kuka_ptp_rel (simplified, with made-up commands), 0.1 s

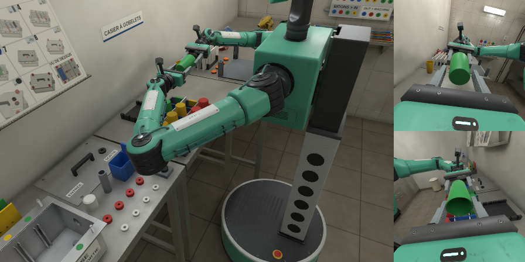R joints 64 47 -62 116 -53 40 -49, 503 -18 1103, -6 98 -21, 100 6 -1, 58. L joints 73 57 -81 120 -10 25 -91, 500 53 1104, 5 -100 0, -100 -5 1, 64. Torso joints 619. Base. Camera -105 993 1618, 40 -68 -61, -88 -48 -4

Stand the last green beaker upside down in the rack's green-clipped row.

R: GRIP(48.2)
L: PTP_REL {A1 0.02, A2 0.01, A3 0.01, A4 -0.05, A5 0.05, A6 0.07, A7 0.07}
L: GRIP(40.0)
